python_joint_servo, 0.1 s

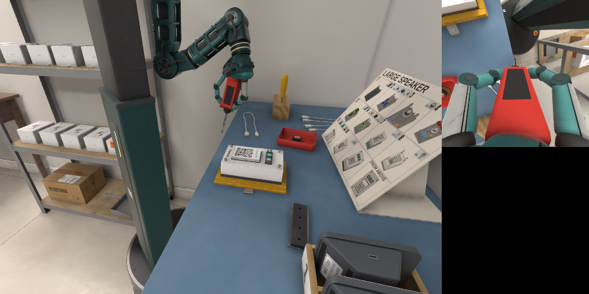R joints 48 -12 139 -25 -109 -150, 179 -162 1007, -12 22 -97, 5 97 22, 37, tips 0 -29 152, 26 15 151, -19 11 151. Torso joints 825. Base. Camera -290 -746 1239, 52 71 -48, 81 -59 0
arm.servo_j([0.835, -0.212, 2.419, -0.434, -1.894, -2.618])
arm.gripper.move(0.037)
arm.move_thumb(0.000, -0.029, 0.152)
arm.move_index(0.026, 0.015, 0.151)
arm.move_middle(-0.019, 0.011, 0.151)
torso.move(0.825)
base.move(0.000, 0.000, 0.000)

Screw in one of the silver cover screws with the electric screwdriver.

arm.servo_j([1.020, -0.139, 2.459, -0.462, -1.894, -2.681])
arm.gripper.move(0.023)
arm.move_thumb(0.000, 0.003, 0.135)
arm.move_index(-0.012, -0.007, 0.126)
arm.move_middle(0.017, -0.010, 0.123)
